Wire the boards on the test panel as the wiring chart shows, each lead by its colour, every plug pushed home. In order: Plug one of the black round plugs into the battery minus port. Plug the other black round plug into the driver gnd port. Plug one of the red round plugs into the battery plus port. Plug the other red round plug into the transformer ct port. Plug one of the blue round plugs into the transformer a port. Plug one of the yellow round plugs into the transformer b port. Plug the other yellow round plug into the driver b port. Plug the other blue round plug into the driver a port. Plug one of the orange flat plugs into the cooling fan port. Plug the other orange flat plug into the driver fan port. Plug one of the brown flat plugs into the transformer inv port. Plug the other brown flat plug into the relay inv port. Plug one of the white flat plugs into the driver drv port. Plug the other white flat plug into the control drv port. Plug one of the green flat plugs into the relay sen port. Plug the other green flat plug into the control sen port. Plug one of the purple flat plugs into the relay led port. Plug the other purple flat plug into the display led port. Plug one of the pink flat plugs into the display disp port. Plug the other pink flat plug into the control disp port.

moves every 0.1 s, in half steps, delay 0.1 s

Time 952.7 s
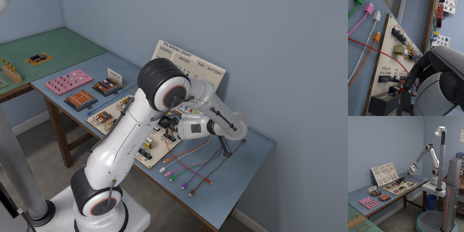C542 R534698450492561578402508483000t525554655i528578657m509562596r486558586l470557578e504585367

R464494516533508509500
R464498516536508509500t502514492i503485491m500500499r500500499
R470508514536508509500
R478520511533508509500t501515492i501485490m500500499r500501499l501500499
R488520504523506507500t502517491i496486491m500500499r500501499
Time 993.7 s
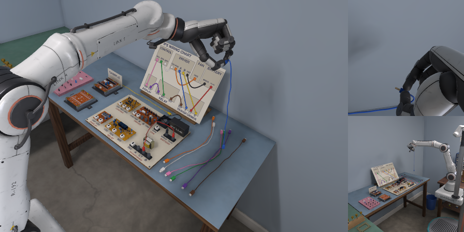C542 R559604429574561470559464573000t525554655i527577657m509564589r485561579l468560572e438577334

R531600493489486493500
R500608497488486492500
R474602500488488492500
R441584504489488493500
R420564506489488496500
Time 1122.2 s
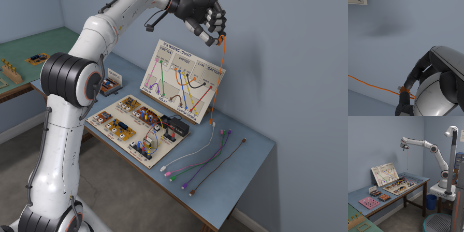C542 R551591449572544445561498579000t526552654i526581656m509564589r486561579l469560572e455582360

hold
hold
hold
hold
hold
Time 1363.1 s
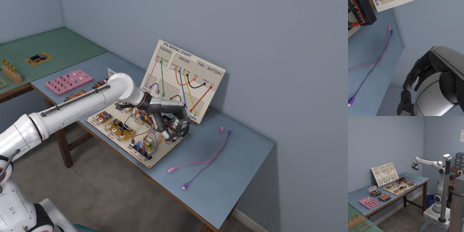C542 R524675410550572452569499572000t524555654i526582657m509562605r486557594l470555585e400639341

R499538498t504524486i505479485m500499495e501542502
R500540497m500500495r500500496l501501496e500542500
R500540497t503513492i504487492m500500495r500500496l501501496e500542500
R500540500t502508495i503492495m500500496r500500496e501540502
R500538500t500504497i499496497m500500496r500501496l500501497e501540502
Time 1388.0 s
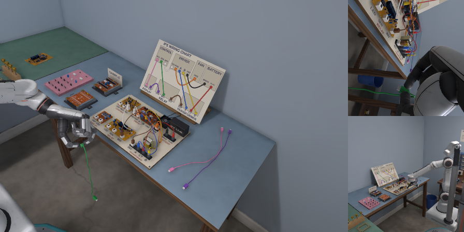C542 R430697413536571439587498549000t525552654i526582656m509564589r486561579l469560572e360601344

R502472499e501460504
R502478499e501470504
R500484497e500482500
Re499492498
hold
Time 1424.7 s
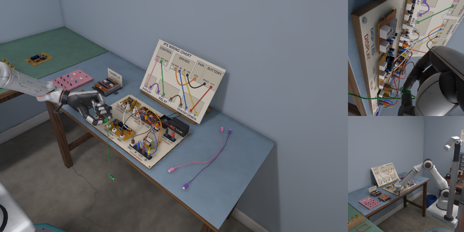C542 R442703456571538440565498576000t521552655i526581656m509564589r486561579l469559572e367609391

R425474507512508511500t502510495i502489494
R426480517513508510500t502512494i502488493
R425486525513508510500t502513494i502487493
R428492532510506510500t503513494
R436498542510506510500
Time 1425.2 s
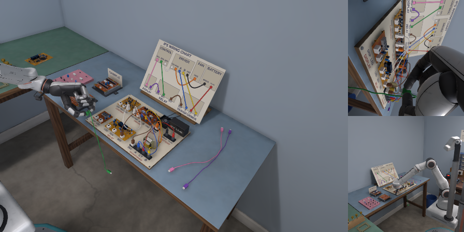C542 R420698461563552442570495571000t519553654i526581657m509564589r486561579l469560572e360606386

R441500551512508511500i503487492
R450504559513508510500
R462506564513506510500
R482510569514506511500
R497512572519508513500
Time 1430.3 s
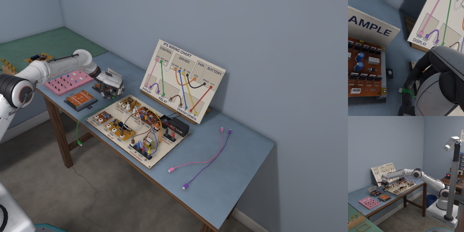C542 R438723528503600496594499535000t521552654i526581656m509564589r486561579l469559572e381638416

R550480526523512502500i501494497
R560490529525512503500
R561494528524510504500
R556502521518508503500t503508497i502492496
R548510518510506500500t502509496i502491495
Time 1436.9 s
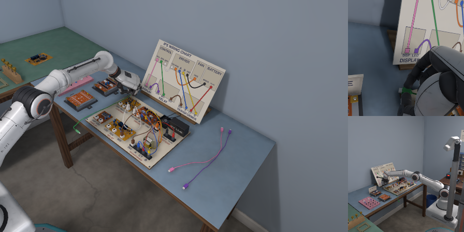C542 R460722538495598517597501524000t522552654i526581656m509564589r485561579l469560572e392651418

R494456492
R486436486499498498500t501506497i501494497
R478430476496496495500t501506498
R465420464490492490500
R454420453480488485500
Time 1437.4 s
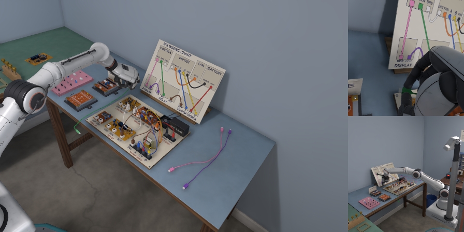C542 R455705533498599514596498527000t522552654i526581656m509564589r485561579l469560572e388638413

R446426443478486482500t501507497i501493497
R444434437478486482500t501509496i501492496
R442442431478486482500t502510496i502490495
R442450426475484482500t502511495i502489494
R443456420475484482500t502512494i502488493
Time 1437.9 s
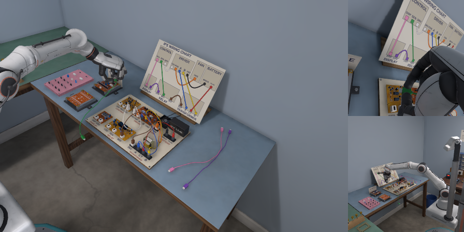C542 R442690518513599498591489539000t521552654i526580656m509564589r485561579l469560572e379621404

R444460419476486483500t502513494
R443464415476486483500
R443466415476486483500
R446470415475486482500
R449472412475486482500
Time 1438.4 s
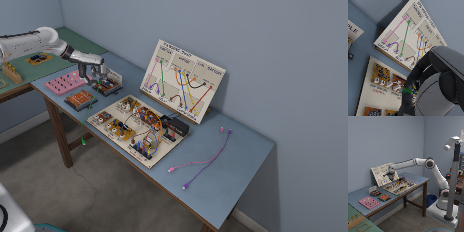C542 R428680495531593482582483554000t521552654i526580656m509564589r485561579l469560572e368606386

R454476406476486483500
R462482402476486483500
R469490399475488482500
R476496398475488482500t501512495
R484500395476486483500
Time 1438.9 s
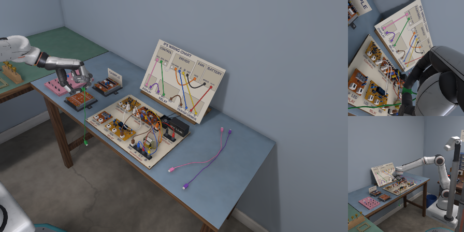C542 R418675469550581470571482568000t521552654i526580656m509564589r485561579l469560572e361597365

R493504393476488483500
R508514398475490482500
R526524409475492479500
R550540431478496476500
R567554459480498475500
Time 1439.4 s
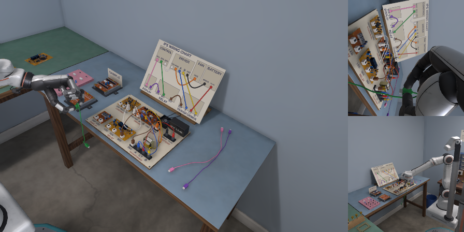C542 R421678442568563461559485579000t519553654i526580655m509564589r485561579l469560572e360594346

R570568497479498474500
R567574525480498472500
R565570548486498480500
R567560557491498489500
R568554561
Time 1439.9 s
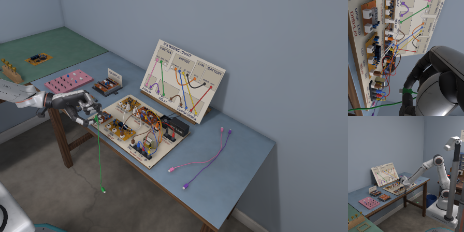C542 R440694446579541454555486582000t519553654i526580655m509564589r485561579l469560572e363597367

R565554561
R551554546
R534554532
R518548516
R509538508
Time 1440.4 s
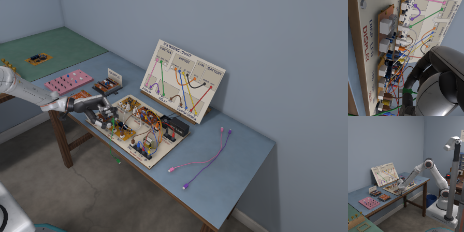C542 R453708458579539453555487582000t519553654i526580655m509564589r485561579l469560572e370607388

R503522503
Rt503509496i502492496
Rt504505498i501495499m500500499
hold
hold
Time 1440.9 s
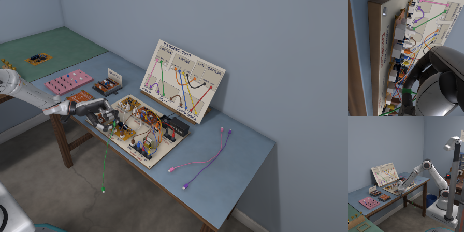C542 R454713459580539454555486583000t521552654i526581656m509564589r485561579l469560572e371610392

Ri501495497
hold
hold
hold
hold
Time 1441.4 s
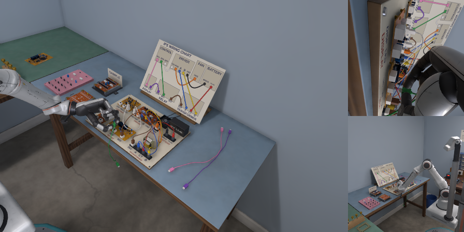C542 R454713459580540454554486583000t522552654i526581656m509564588r485561579l469560572e371610392

hold
hold
hold
hold
hold
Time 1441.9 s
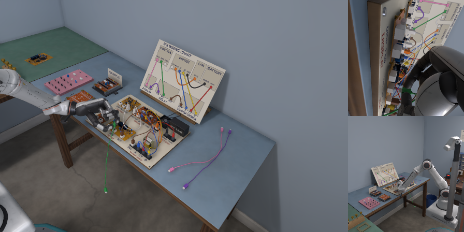C542 R454713459580540454554486583000t522552654i526581656m509564588r485561579l469560572e371610392

hold
hold
hold
hold
hold
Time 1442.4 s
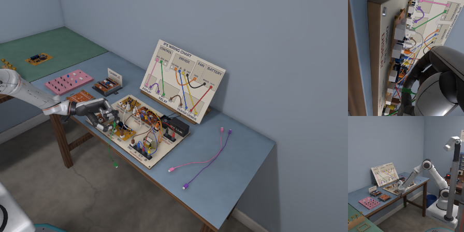C542 R454713459580540454555486583000t522552654i526581656m509564588r485561579l469560572e371610392

hold
hold
hold
hold
hold
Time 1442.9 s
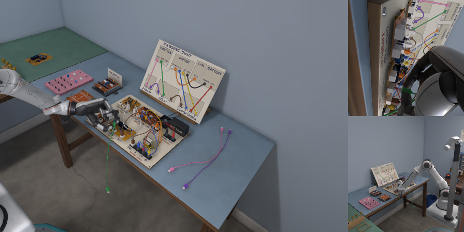C542 R454713459580540454554486583000t522552654i526581656m509564588r485561579l469560572e371610392

hold
hold
hold
hold
hold
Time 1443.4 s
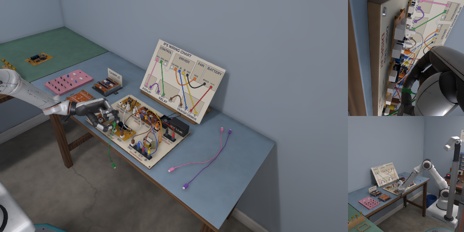C542 R454713459580540454554486583000t522552654i526581656m509564588r485561579l469560572e371610392

hold
hold
hold
hold
hold
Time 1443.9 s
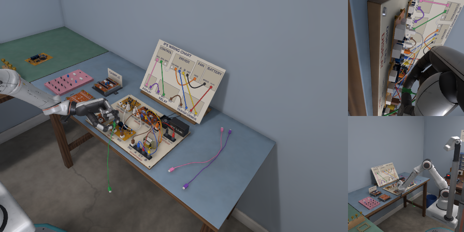C542 R454713459580540454554486583000t522552654i526581656m509564588r485561579l469560572e371610392

hold
hold
hold
hold
hold
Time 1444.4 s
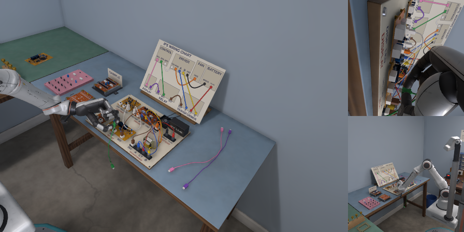C542 R454713459580540454555486583000t522552654i526581656m509564588r485561579l469560572e371610392

hold
hold
hold
hold
hold
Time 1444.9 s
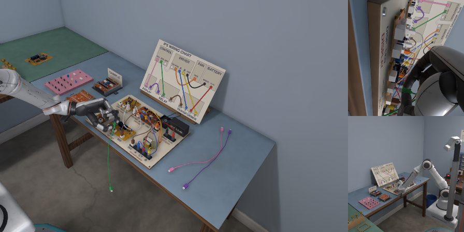C542 R454713459580540454554486583000t522552654i526581656m509564588r485561579l469560572e371610392

hold
hold
hold
hold
hold
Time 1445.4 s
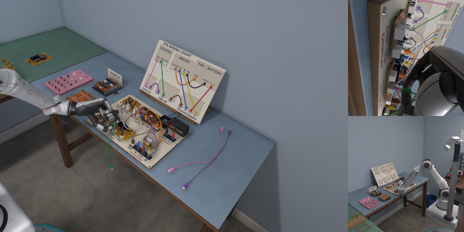C542 R454713459580540454554486583000t522552654i526581656m509564588r485561579l469560572e371610392

hold
hold
hold
hold
hold
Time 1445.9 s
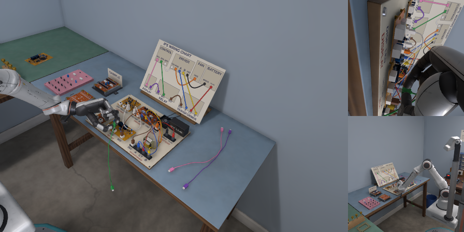C542 R454713459580540454555486583000t522552654i526581656m509564588r485561579l469560572e371610392

hold
hold
hold
hold
hold
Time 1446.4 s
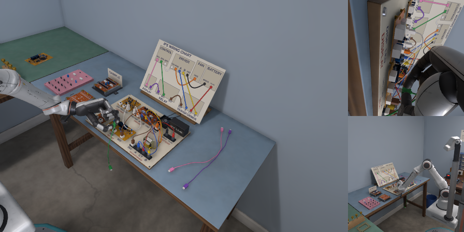C542 R454713459580540454555486583000t522552654i526581656m509564588r485561579l469560572e371610392

R502502499503506497500
R503506497503510497500
R502510499502506499500t501506497i501494497m500500501
R500508497502502499500t501506498
hold
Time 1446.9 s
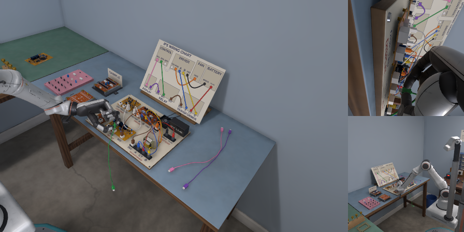C542 R454714459578539451558484580000t522552654i526581656m509564589r485561579l469560572e372612395

hold
hold
hold
hold
hold
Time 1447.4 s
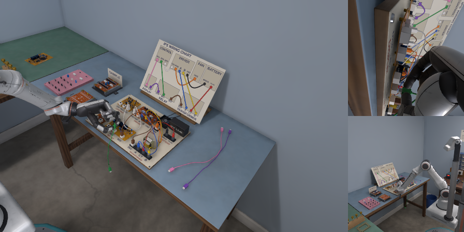C542 R454715459578539451558484580000t522552654i526581656m509564589r485561579l469560572e372613395

hold
hold
hold
hold
hold
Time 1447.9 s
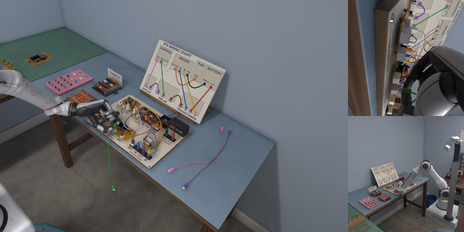C542 R454715459578539451558484580000t522552654i526581656m509564589r485561579l469560572e372613395

hold
hold
hold
hold
hold
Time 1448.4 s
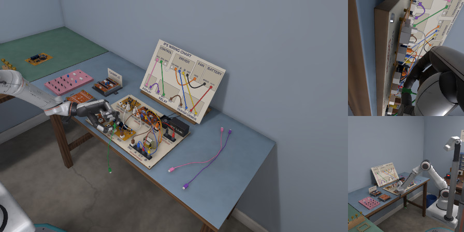C542 R454715459578539451558484580000t522552654i526581656m509564589r485561579l469560572e372613395

hold
hold
hold
R502500499
R502502499
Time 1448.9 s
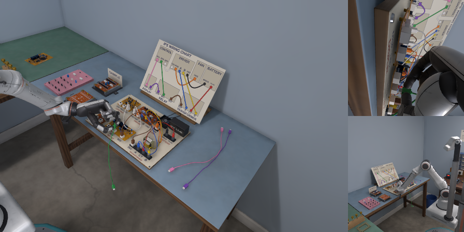C542 R454715459578539451558484580000t522552654i526581656m509564589r485561579l469560572e372613395

R500504497
R500504497
R499506498
R500506497t502506497
Rt502508496i501492496
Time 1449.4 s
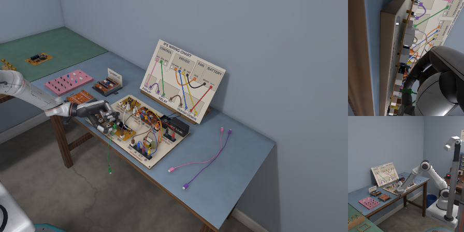C542 R454716459578539451558483580000t521552654i526581656m509564589r485561579l469560572e372613396

R502504496t502509496i501491495
Rt503510496i502490495
Rt503511495i502489494
Rt503512495i502487494
hold
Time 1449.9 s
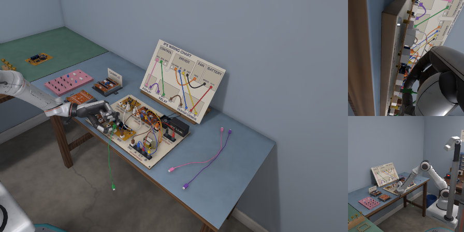C542 R454716459578539451558483580000t520553653i526580656m509564589r485561579l469560572e372613396

hold
hold
hold
hold
hold
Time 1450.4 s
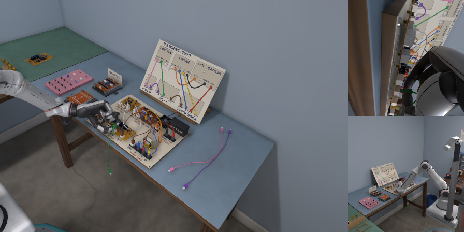C542 R454716459578539451558483580000t520553654i526580656m509564589r485561579l469560572e372613396

hold
hold
hold
hold
hold
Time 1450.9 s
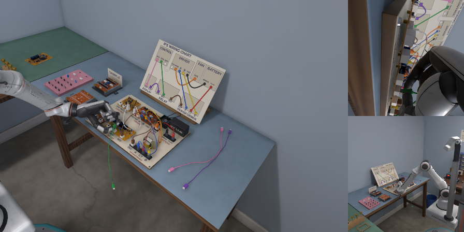C542 R454716459578539451558483580000t520553654i526580656m509564589r485561579l469560572e372613396

hold
hold
hold
hold
Rt502512495i503487493
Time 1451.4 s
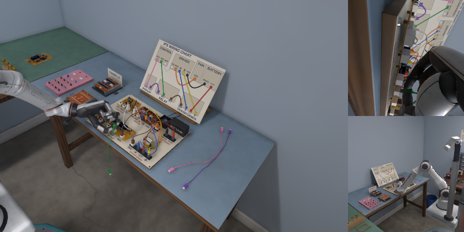C542 R454716459578539451558483580000t520553654i526580656m509564589r485561579l469560572e372613396

hold
hold
hold
hold
Ri501488494
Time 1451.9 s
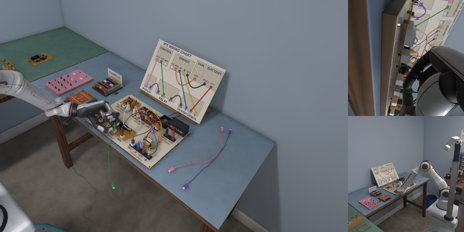C542 R454716459578539451558483580000t518553654i527580656m509564589r485561579l469560572e372613396

hold
hold
hold
hold
hold
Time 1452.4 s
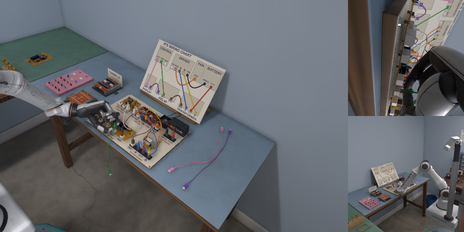C542 R454716459578539451558483580000t518553654i526580656m509564589r485561579l469560572e372613396

hold
hold
hold
hold
hold
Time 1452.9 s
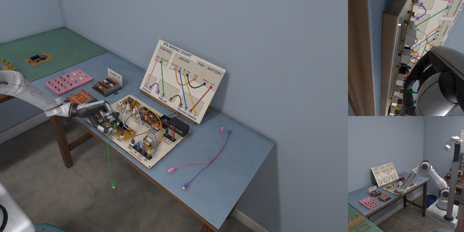C542 R454716459578539451558483580000t518553654i526580656m509564589r485561579l469560572e372613396

hold
hold
hold
R502498496
R502494496
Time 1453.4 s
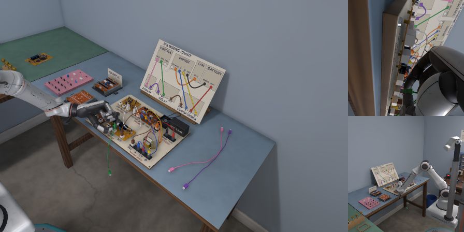C542 R454716459578539451558484580000t518553654i526580656m509564589r485561579l469560572e372613396

R502494496
R503494497t504508497i502492496m500500499
R503494497t505505498i501495498
Rt504505498
hold
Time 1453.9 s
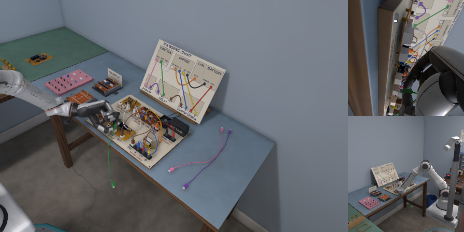C542 R455715459578539451558484580000t520552654i527580656m509564588r485561579l469560572e372613396

hold
hold
hold
hold
hold
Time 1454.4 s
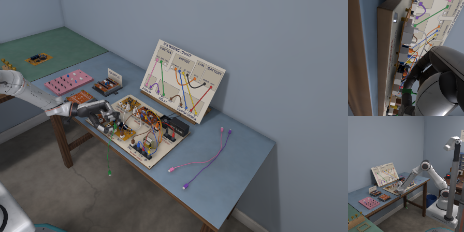C542 R455715459578539451558484580000t521552654i526580656m509564588r485561579l469560572e372613396

hold
hold
hold
hold
hold
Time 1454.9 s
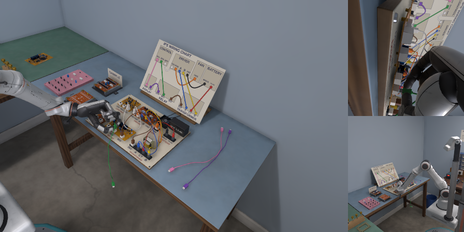C542 R455715459578539451558484580000t521552654i526580656m509564588r485561579l469560572e372613396

hold
hold
hold
hold
hold
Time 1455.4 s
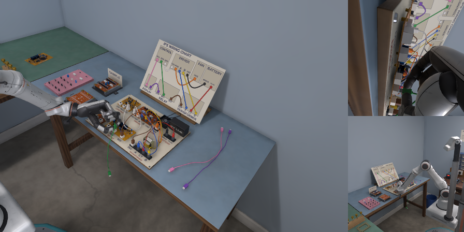C542 R455715459578539451558484580000t521552654i526580656m509564588r485561579l469560572e372613396

hold
hold
hold
hold
hold
